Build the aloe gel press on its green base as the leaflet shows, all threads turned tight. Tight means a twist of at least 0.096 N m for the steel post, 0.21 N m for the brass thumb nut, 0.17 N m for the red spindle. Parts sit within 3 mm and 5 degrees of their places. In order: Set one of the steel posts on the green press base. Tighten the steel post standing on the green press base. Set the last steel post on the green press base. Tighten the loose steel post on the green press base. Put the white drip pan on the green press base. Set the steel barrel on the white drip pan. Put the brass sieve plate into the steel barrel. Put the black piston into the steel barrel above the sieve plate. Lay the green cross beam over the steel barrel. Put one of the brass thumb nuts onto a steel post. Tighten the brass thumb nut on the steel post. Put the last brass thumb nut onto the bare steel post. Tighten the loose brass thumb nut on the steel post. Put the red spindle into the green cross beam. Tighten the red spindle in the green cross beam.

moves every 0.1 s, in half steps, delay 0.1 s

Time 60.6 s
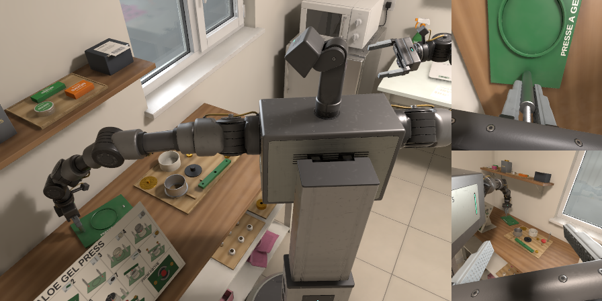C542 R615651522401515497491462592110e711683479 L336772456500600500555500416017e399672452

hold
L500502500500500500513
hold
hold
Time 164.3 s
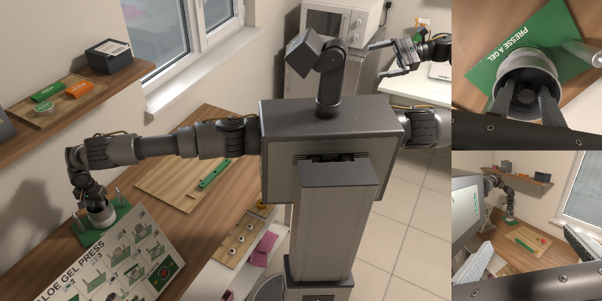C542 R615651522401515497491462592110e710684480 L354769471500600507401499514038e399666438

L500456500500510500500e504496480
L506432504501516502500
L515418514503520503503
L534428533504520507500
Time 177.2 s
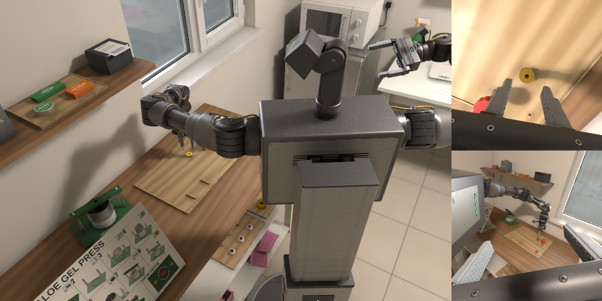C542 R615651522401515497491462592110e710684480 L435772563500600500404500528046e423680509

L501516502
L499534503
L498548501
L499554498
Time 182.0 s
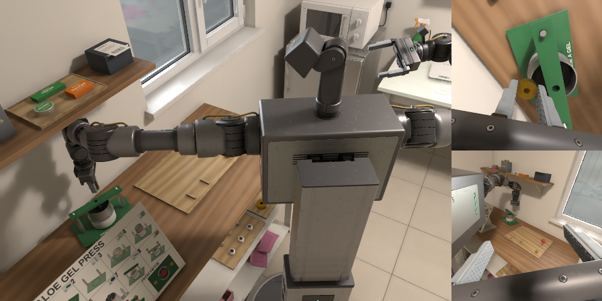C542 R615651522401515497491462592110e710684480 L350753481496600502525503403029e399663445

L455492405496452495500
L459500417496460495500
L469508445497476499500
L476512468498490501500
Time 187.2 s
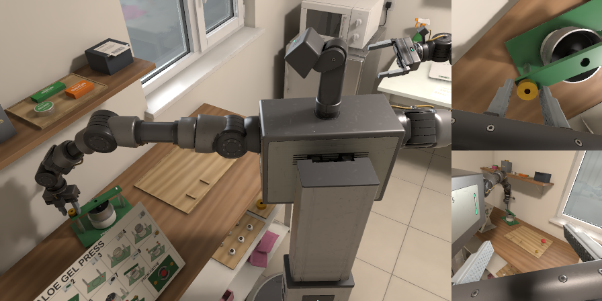C542 R615651522401515497491462592110e710684480 L337756456500600500596500529042e399656450

L502500499500384500500
L500500500500386500500
L500500500498388501500e498522494
L500498500497386499500
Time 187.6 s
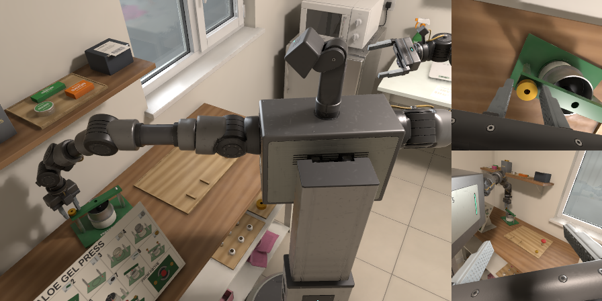C542 R615651522401515497491462592110e710684480 L337756456500600501551500586042e399658448

L502500499499386498500
L502500499500386500500
L502500499500386500500
L501498497500388500500
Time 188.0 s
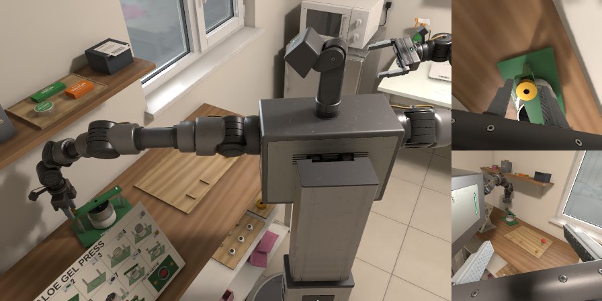C542 R615651522401515497491462592110e710684480 L337756456500600500469500595042e399662448

L500500500500386500500
L500500500500386500500
L500500500499386498500
L499498498499386498500
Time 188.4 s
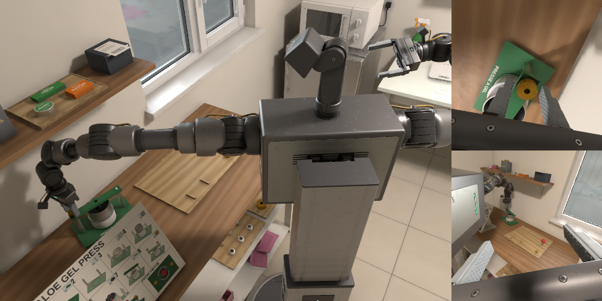C542 R615651522401515497491462592110e710684480 L337755456500600501404500529042e399665449

L500500500498386501500
L500500500498386501500
L502500499500386500500
L502498499500386500500
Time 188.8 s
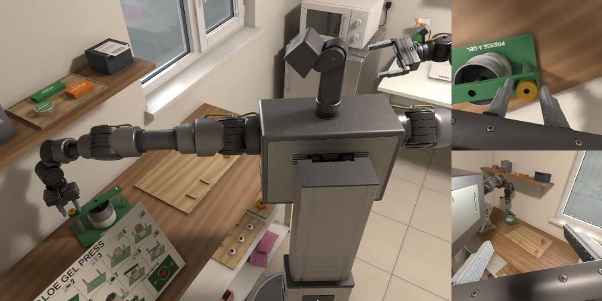C542 R615651522401515497491462592110e710684480 L337756456500600500410500457042e399667450

L500498500500394500480
L500500500500432500500
hold
L499500498500496500500
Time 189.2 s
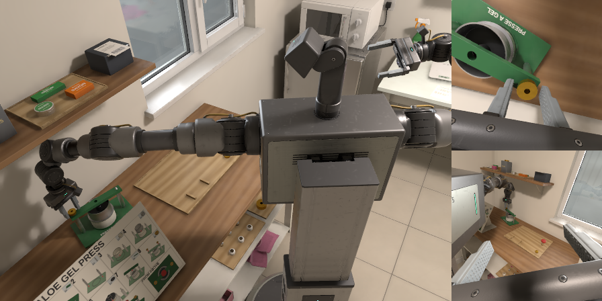C542 R615651522401515497491462592110e710684480 L337755456500600500451500413033e399667450

hold
hold
L500500500500510500492
L500500500500550500500
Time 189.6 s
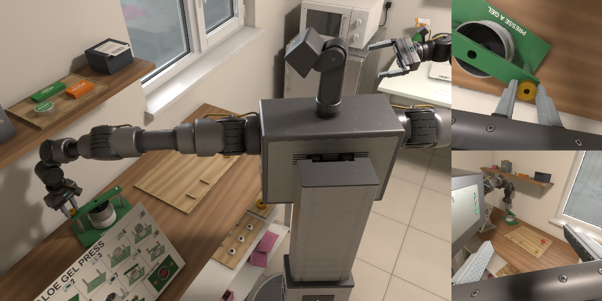C542 R615651522401515497491462592110e710684480 L337755456500600500449500414029e399667450

L500500500500594500500
L500500500500616500500e500500500
L500500500500622500500
L500500500500622500500
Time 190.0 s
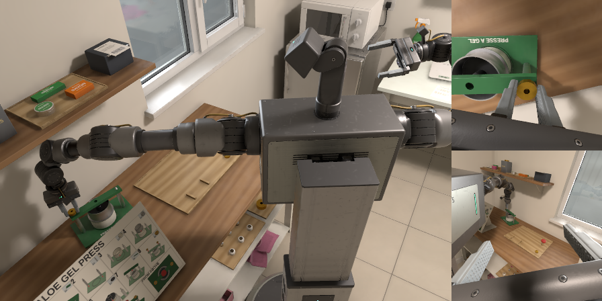C542 R615651522401515497491462592110e710684480 L337756456500600500407500464029e399667450

L500500500500620500500
L500500500500620500500
L502500499500622500500
L502500499500622500500
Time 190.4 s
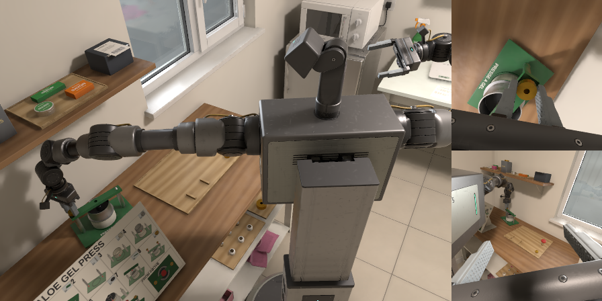C542 R615651522401515497491462592110e710684480 L337756456500600500420500560029e399664448

L500500500500620500500
L500500500500624500500e502490499
L502500499500622500500
L502500499500622500500
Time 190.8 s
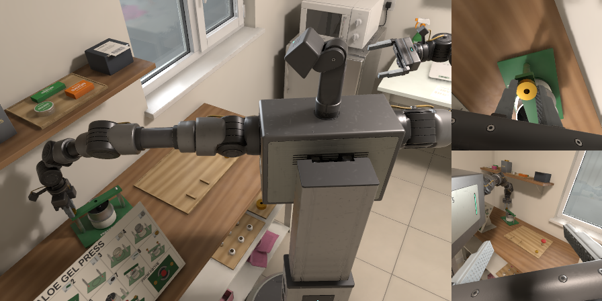C542 R615651522401515497491462592110e710684480 L337756456500600500498500600029e399661448

L502500499500620500500
L502500499500622500500
L502500499500620500500
L502500499500622500500
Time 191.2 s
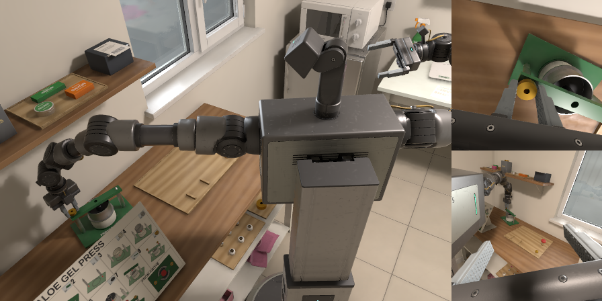C542 R615651522401515497491462592110e710684480 L337756456500600500577500564029e399657449

L502500499500620500500
L502500499500622500500
L502500499500622500500
L501500497500620500500
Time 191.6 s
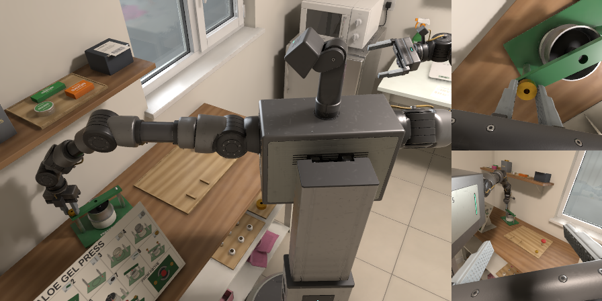C542 R615651522401515497491462592110e710684480 L337756456500600500598500480029e399655451

L501500497500612500500
L502500499500572500500
L502500499500528500500
hold
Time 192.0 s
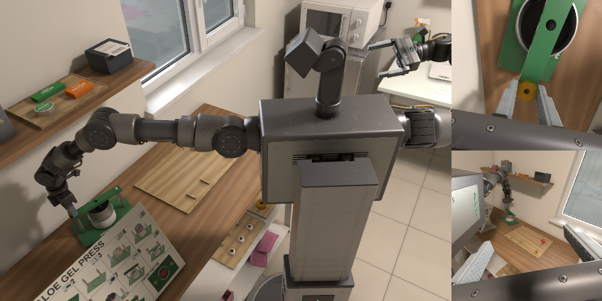C542 R615651522401515497491462592110e710684480 L337756456500600500574500433029e400655453

hold
L502500499500498500513
hold
hold
hold
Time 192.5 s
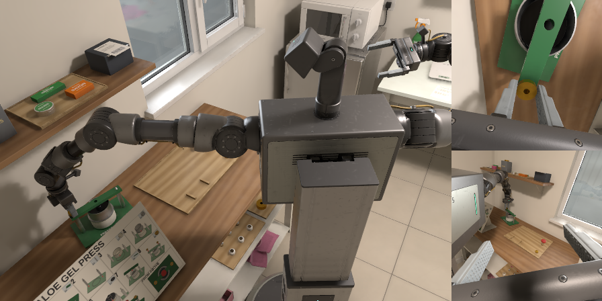C542 R615651522401515497491462592110e710684480 L337756456500600500573500432042e400655453

L497498499500492500500
L497500499500450500500
L500500500500406500500
L500500500500384500500
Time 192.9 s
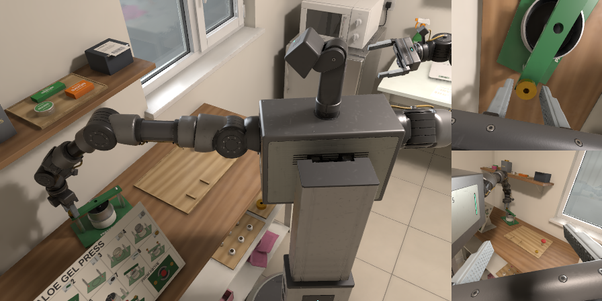C542 R615651522401515497491462592110e710684480 L337756456500600500588500452042e400655452

L500498500500380500500
L500498500500380500500
L500498500498382501500
L500500500497382499500
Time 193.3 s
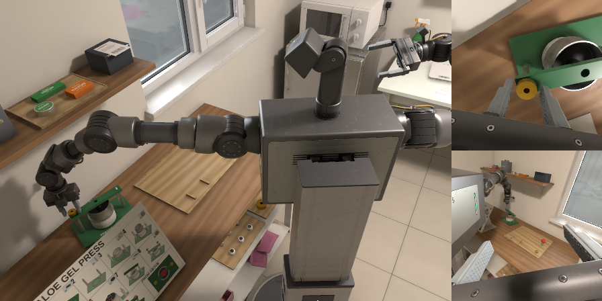C542 R615651522401515497491462592110e710684480 L337755456500600500588500548042e399656449

L500502500500380500500e498526488
L500502500500380500500
L502500499500380500500
L501500497500380500500
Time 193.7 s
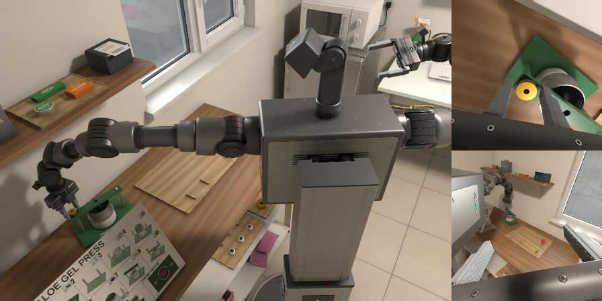C542 R615651522401515497491462592110e710684480 L337756456500600500529500596042e399660448

L500498500500382500500
L500498500499380498500
L500500500499382498500
L500502500500382500500
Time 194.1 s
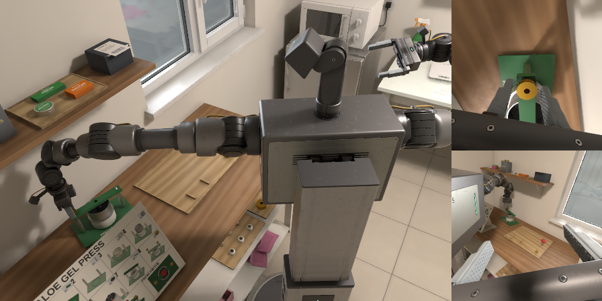C542 R615651522401515497491462592110e710684480 L337755456500600501444500583042e399664448

L502502499498382501500
L502500499500380500500
L502500499500380500500
L500498500500380500500
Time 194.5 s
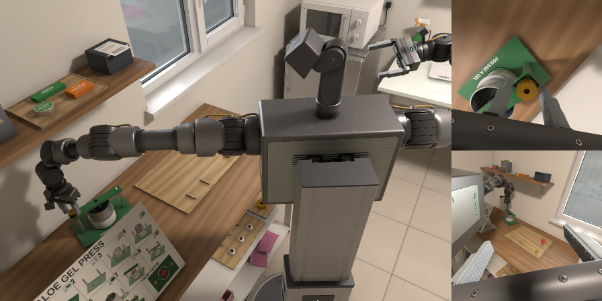C542 R615651522401515497491462592110e710684480 L337756456500600500400500509042e399666449

L500500500499382498500
L500500500500380500500
L500500500500388500480
L502498499500430500500
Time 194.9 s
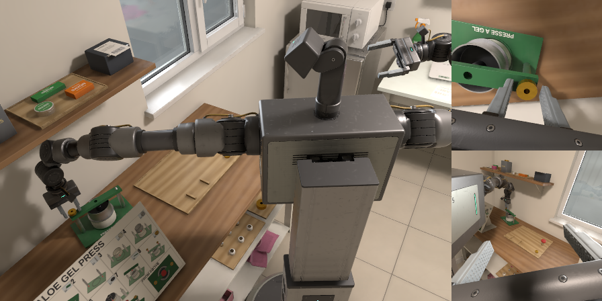C542 R615651522401515497491462592110e710684480 L337756456500600500430500429042e399667450

L502500499
L500500500500496500500
L500500500500508500500
L500500500500550500492
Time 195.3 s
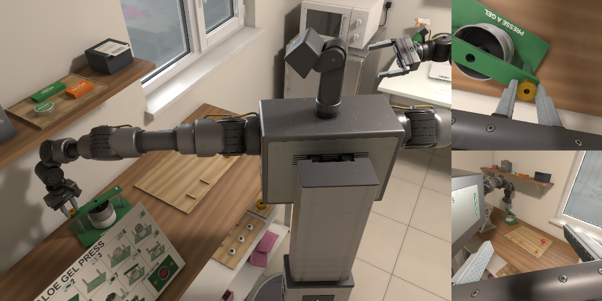C542 R615651522401515497491462592110e710684480 L337756456500600500446500416028e399668450

L500500500500596500500
L500500500500616500500
L500500500500620500500
L500500500500622500500e499496498
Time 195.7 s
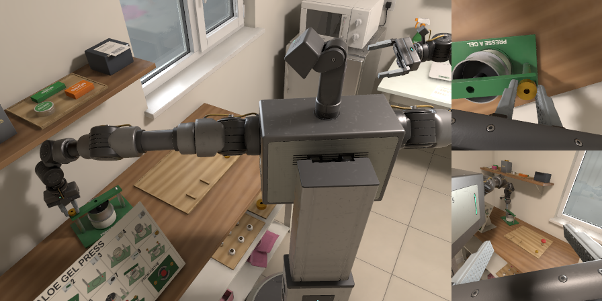C542 R615651522401515497491462592110e710684480 L337756456500600500405500470028e399667449

L500500500500620500500
L500500500500620500500
L502500499500622500500
L502500499500622500500
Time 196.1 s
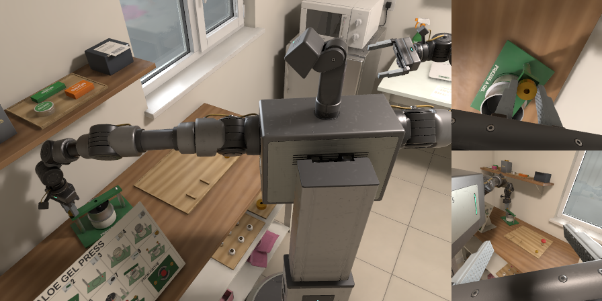C542 R615651522401515497491462592110e710684480 L337756456500600500423500564028e399664448

L500500500500622500500
L500500500500622500500
L502500499500622500500
L502500499500622500500
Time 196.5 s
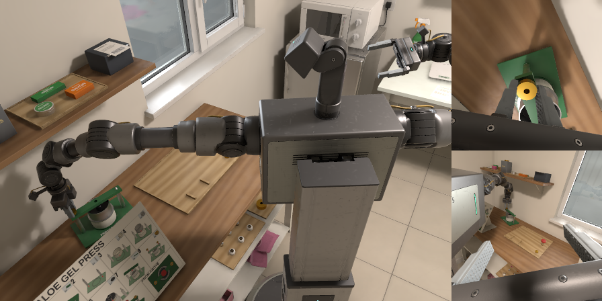C542 R615651522401515497491462592110e710684480 L337756456500600500502500600028e399661448

L502500499500622500500e503492501
L502500499500622500500
L502500499500620500500
L502500499500622500500
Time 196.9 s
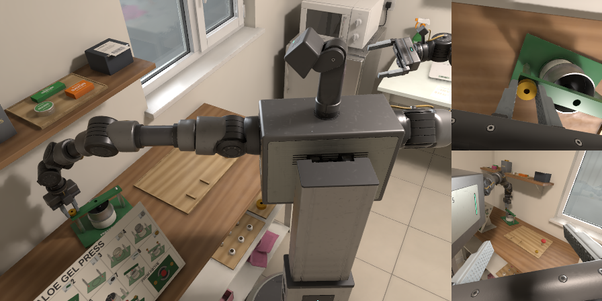C542 R615651522401515497491462592110e710684480 L337756456500600500573500568028e399659448

L502500499500620500500
L502500499500622500500
L502500499500622500500
L501500497500620500500
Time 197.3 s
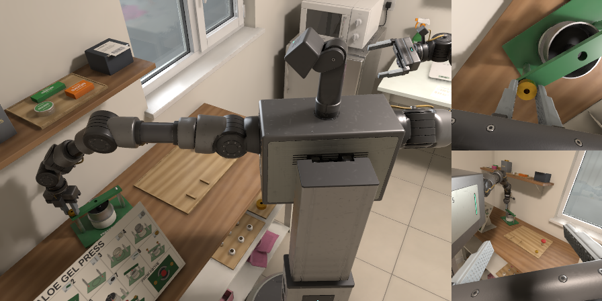C542 R615651522401515497491462592110e710684480 L337756456500600500599500485028e399656450

L501500497500612500500
L502500499500574500500
hold
hold
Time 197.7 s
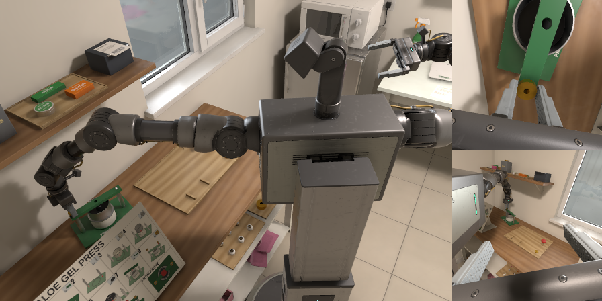C542 R615651522401515497491462592110e710684480 L337756456500600500570500428028e400655452

hold
L501500497500500500514
hold
hold
hold
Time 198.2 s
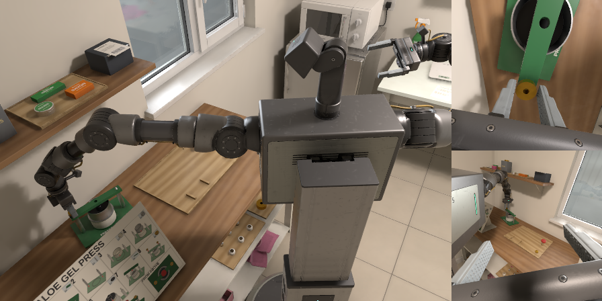C542 R615651522401515497491462592110e710684480 L337756456500600500569500428041e400655452

L498500501500490500500
L498500501500448500500
L498500501500404500500
L500498500500384500500
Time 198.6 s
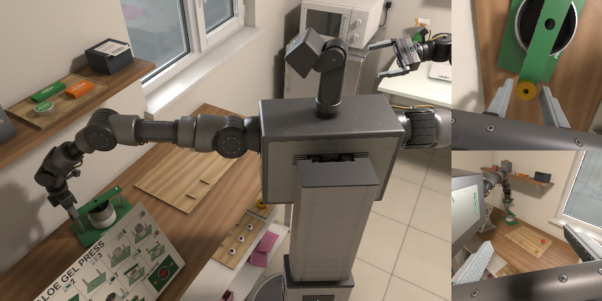C542 R615651522401515497491462592110e710684480 L337756456500600500585500448042e399655451

L500498500500380500500
L500500500498380501500
L500500500498380501500
L500500500500378500500
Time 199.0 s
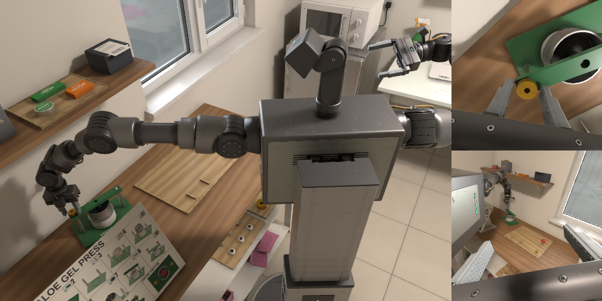C542 R615651522401515497491462592110e710684480 L337756456500600500594500534042e399657449

L500500500500380500500
L502500499499380498500
L502500499500378500500
L502500499500380500500
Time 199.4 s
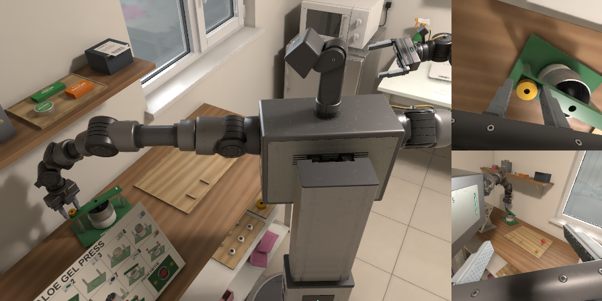C542 R615651522401515497491462592110e710684480 L337756456500600500542500591042e399660448

L500500500500380500500
L500500500500380500500
L500500500499380498500
L500500500499378498500
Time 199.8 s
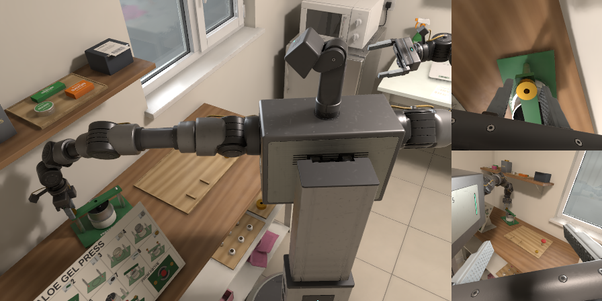C542 R615651522401515497491462592110e710684480 L337756456500600501456499590042e399663448

L502500499498380501500
L502500499498380501500
L501500497500380500500
L500500500500378500500
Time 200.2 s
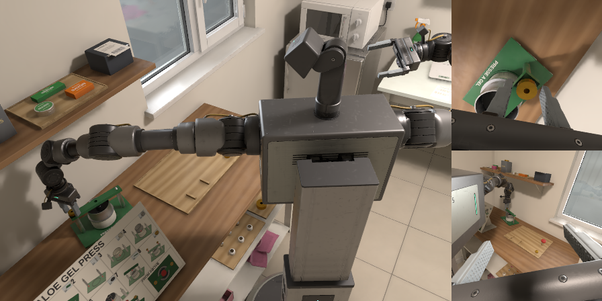C542 R615651522401515497491462592110e710684480 L337756456500600500402500522042e399666449

L500500500500378500500
L500500500500380500500
L499498498500388500479
L502500499500430500500
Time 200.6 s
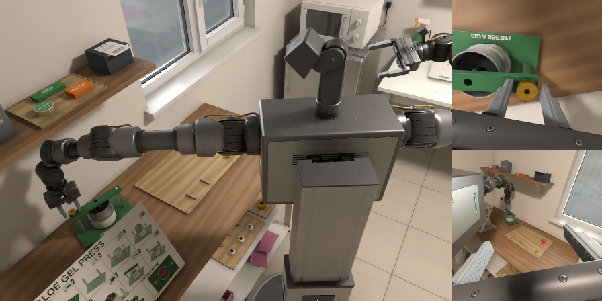C542 R615651522401515497491462592110e710684480 L337756456500600500429500429042e399667450

L502500499500474500500
hold
L500500500500508500500
L500500500500550500491
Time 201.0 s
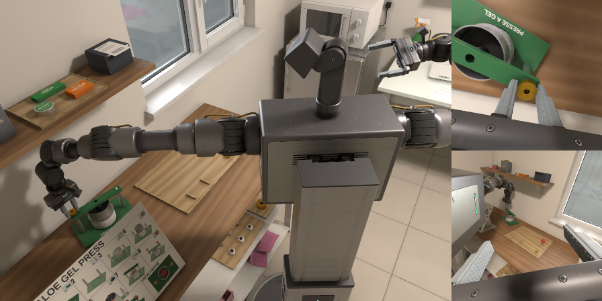C542 R615651522401515497491462592110e710684480 L337756456500600500445500416029e399667450

L500500500500596500500
L500500500500618500500e500500500
L500500500500620500500
L500500500500620500500
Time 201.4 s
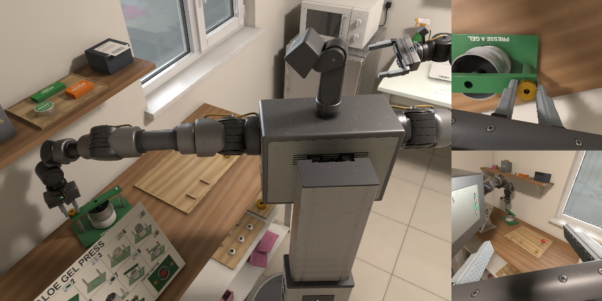C542 R615651522401515497491462592110e710684480 L337756456500600500408500460029e399667449

L500500500500622500500
L500500500500620500500
L500500500500620500500
L502500499500622500500
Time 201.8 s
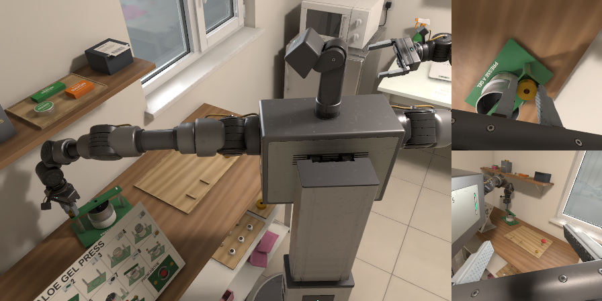C542 R615651522401515497491462592110e710684480 L337756456500600500417500555029e399665448

L502500499500622500500
L502500499500622500500e501492497
L502500499500622500500
L502500499500622500500
